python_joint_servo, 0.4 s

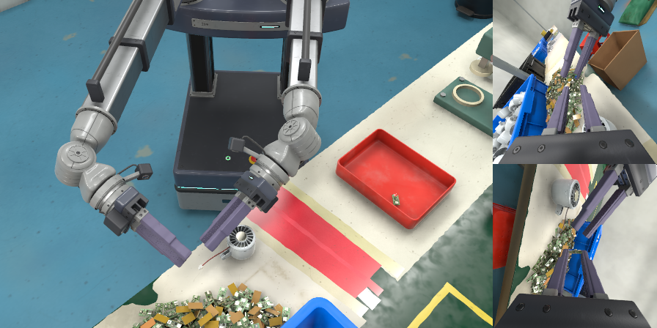R joints 6 162 170 66 -66 3, 897 -64 91, 50 78 -37, 9 38 92, 24. L joints -3 119 134 57 -45 74, 864 -17 89, 68 -63 -38, -70 -39 -60, 21. Torso joints 440. Camera 1265 63 803, -63 -3 -78, -5 100 0
right.servo_j([0.109, 0.162, 0.170, 1.155, -1.148, 0.053])
right.gripper.move(0.024)
left.servo_j([-0.057, 0.119, 0.134, 1.003, -0.778, 1.293])
left.gripper.move(0.021)
torso.move(0.440)

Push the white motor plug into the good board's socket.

right.servo_j([0.106, 0.164, 0.172, 1.094, -1.135, 0.280])
right.gripper.move(0.000)
left.servo_j([-0.049, 0.124, 0.139, 0.979, -0.833, 0.482])
left.gripper.move(0.018)
